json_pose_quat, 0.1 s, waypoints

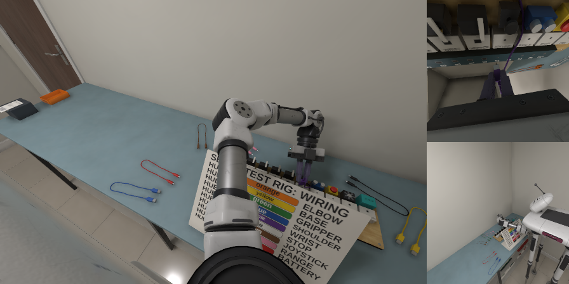R 692 -109 108, -68 -19 -71, 27 -96 0, 13. Base. Camera 243 36 644, 63 31 -71, 44 -90 0
{"arm": {"position": [0.692, -0.109, 0.108], "rotation": [0.051, 0.915, 0.128, -0.380], "gripper": 0.013}, "base": [0.000, 0.000, 0.000]}

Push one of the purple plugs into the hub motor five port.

{"arm": {"position": [0.655, -0.087, 0.085], "rotation": [-0.001, 0.923, 0.007, -0.384], "gripper": 0.000}}
